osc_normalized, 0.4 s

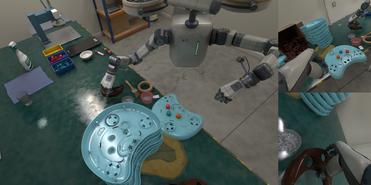R 333 -515 90, -4 -30 -95, 99 -10 -1, 51, tips 15 1 125, 15 90 126, 6 45 63, -10 42 56, -22 41 51. L 447 131 221, -16 -29 -94, -58 80 -15, 0, tips 15 -39 124, 17 -51 125, 6 -44 69, -10 -41 61, -21 -40 55. Camera 1032 -115 904, -64 -18 -74, -15 98 -10

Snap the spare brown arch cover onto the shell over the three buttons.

[0.307, 0.536, 0.154, -0.001, 0.009, -0.401, 0.26, 0.000, 0.000, 0.000, 0.000, 0.000, 0.000, 0.000, 0.000, 0.000, 0.000, 0.000, 0.000, 0.000, 0.000, 0.000, 0.000, 0.000, 0.000, 0.000, 0.000, 0.000, 1.00, 0.000, 0.000, 0.000, 0.000, 0.000, 0.000, 0.000, 0.000, 0.000, 0.000, 0.000, 0.000, 0.000, 0.000, 0.000]
